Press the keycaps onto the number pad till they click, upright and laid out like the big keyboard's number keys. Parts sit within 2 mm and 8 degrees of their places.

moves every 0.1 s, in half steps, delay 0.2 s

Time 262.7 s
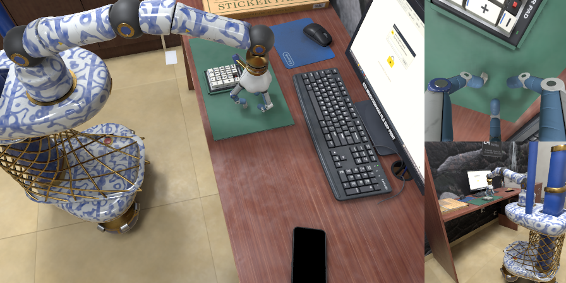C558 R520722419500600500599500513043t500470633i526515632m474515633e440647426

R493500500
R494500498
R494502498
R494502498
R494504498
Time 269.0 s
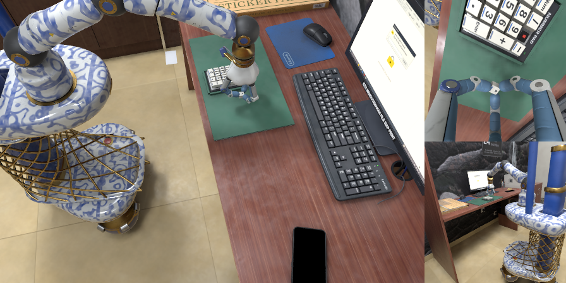C558 R510716427500600500599500515016t500484632i514508633m486508633e432629432

R489504566500494500500
R492508541502496501500
R498510520
R498510506500498500500
R500506500
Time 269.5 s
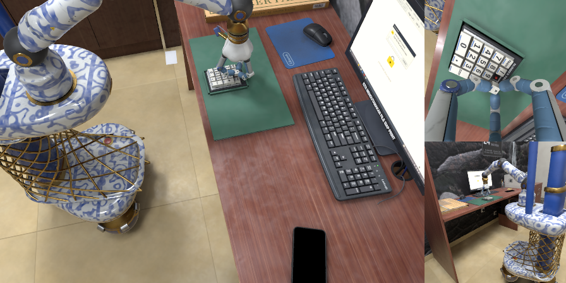C558 R507716444500600500598500521016t500484632i514508633m486508633e431627439

R501500498500500500500
R500500500
hold
hold
hold
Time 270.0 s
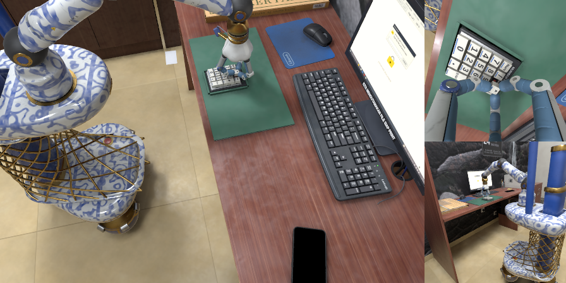C558 R507718445500600500598500521016t500484632i514508633m486508633e431628439

hold
R497500500
R494502501500498500500
R497504500
R500506500
R500506500
R500506500
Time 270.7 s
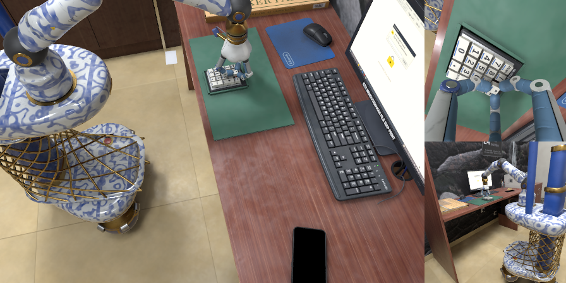C558 R507718445500600500597500522016t500484632i514508633m486508633e431627439

R500504500
hold
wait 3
Rt500502499i497498498m503499498
Rt500499500i499500500m501500500
Ri501501500m499500500
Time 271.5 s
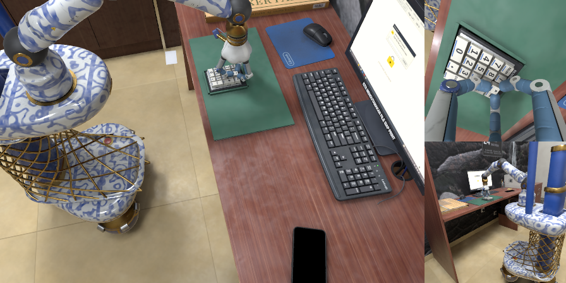C558 R507719445500600500597500522016t500484632i514508633m486508633e431628439

Rt500498500i502501500m498501500
Rt500498500i502501500m498501500
Rt500498500i502501500m498501500
hold
Rm499501500
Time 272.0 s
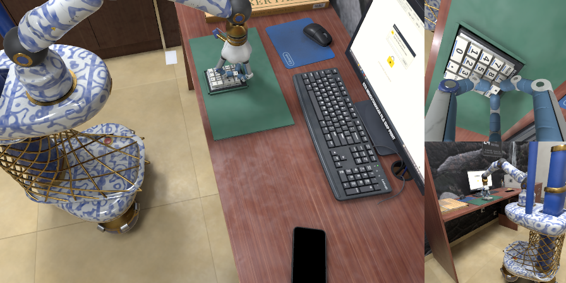C558 R507719445500600500597500522020t500482632i516509633m484509633e431628439

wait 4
R500496500t500505500i495498500m505498500
R500492500
Rt500505500i495498500m505497500
Rt500504500i495497499m505497499
Rt500504500i496497500m505497500
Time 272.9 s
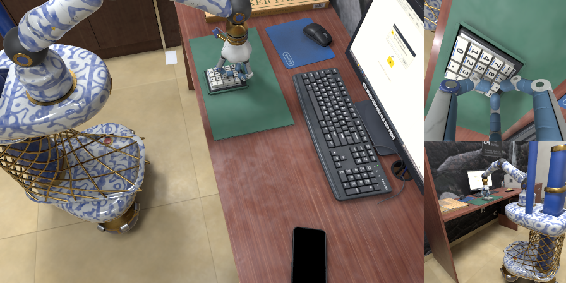C558 R507718445500600500597500522014t500485632i513508633m487508633e431627439

Rt500504500i496497500m504497500
R500504500t500504500i496497500m504497500
R500508500t500504500i495497500m505497500
R500512500t500505500
R498516499t500501499i499500499m501500499
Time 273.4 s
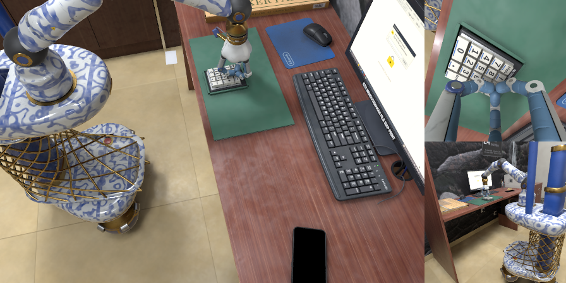C558 R507719445500600500597500522001t500491632i507504633m493504633e431628439

R498524499t500508494i489494491m511494491
R498530499t500514489i481489483m519489483
R500534500t500518485i476487476m523486476
R498534499t500517488i477487479m522487479
hold
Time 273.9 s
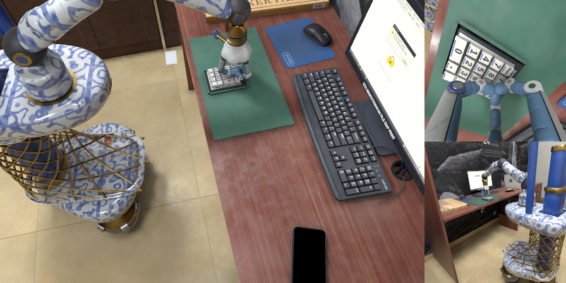C558 R507720445501600500597499522000t500494630i506503630m495503630e431628439

hold
R498512499t500515490i479488482m520488482
R498490499t500507495i488494491m511493491
R500480500t500493501i504502500m495502500
R498468499t500483502i514508501m485508501
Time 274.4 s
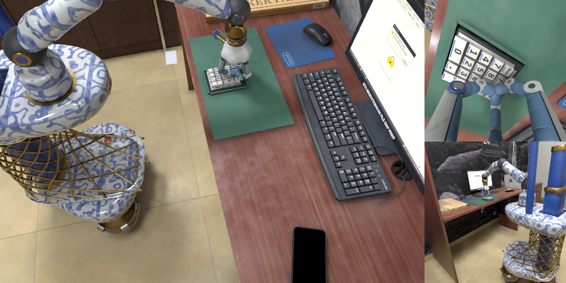C558 R507720445501600500597499522000t500494631i506503631m495503631e431628439

R496452499t500479502i518511501m481511501
R493434500t500479503i520512504m479512504
R487420501t500484507i518511509m482510509
R481416499t500489507
R474414498
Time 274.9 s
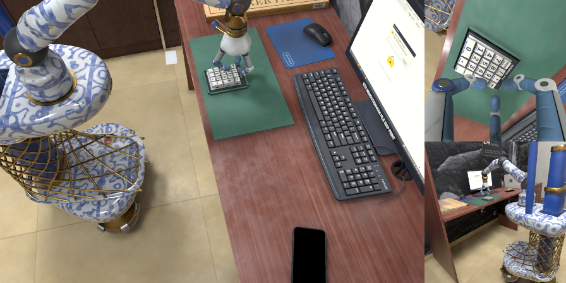C558 R506707445500600500597500522041t500470634i525514634m475514634e426621438

R468416496
R465418497t500498501
R464426496t500499500
R472446497
R481468499t500501500
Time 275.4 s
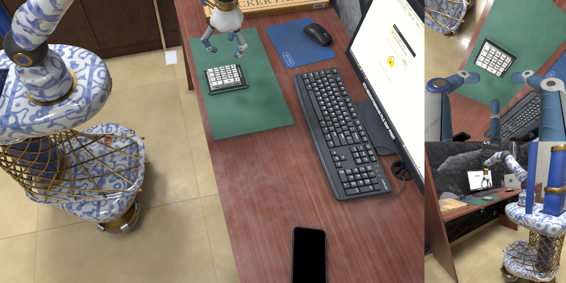C558 R498685444501600500597499522061t500462641i534519641m466519641e416610438

R491486499t500500501
hold
R500500500
hold
hold
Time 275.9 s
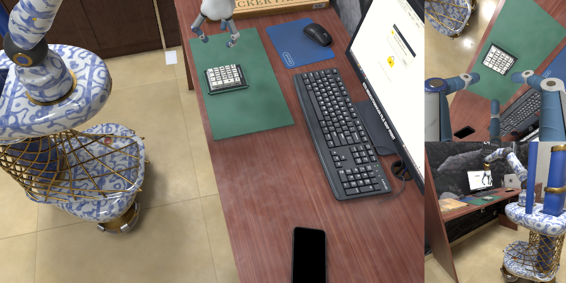C558 R494679444500600500597500522061t500461641i534519641m466519641e413608437

hold
hold
hold
hold
hold
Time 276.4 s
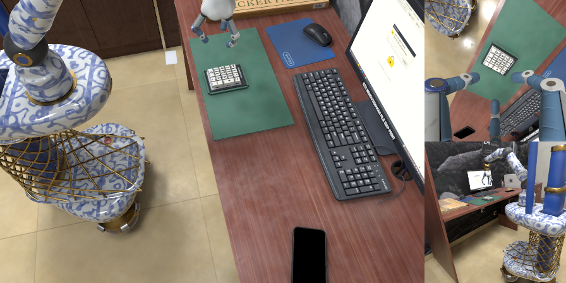C558 R494679444500600500597500522061t500461641i534519641m466519641e413608437

hold
hold
hold
hold
hold
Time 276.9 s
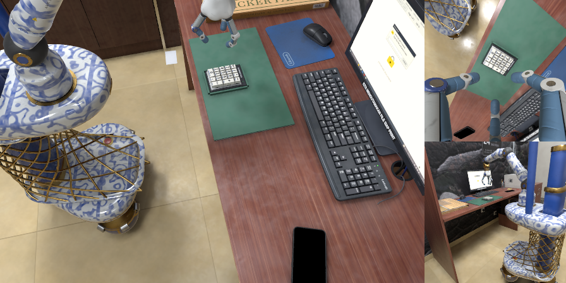C558 R494679444500600500597500522061t500461641i534519641m466519641e413608437

done
